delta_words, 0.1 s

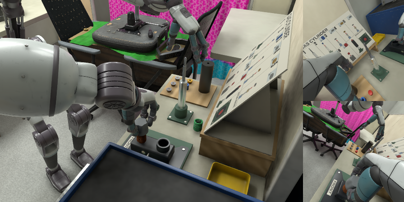R -39 519 538, 1 100 0, 52 -1 86, 36, tips 22 30 153, 30 88 155, 6 86 154. L 119 432 842, 0 100 0, -74 0 67, 119, tips 21 13 152, 30 -130 154, 6 -130 154. Base. Camera 637, -1 62 78, 100 1 0

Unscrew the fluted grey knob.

R right 1 ccw 14 close 16t502529491i499478494m500491497 L right 0 B500500500
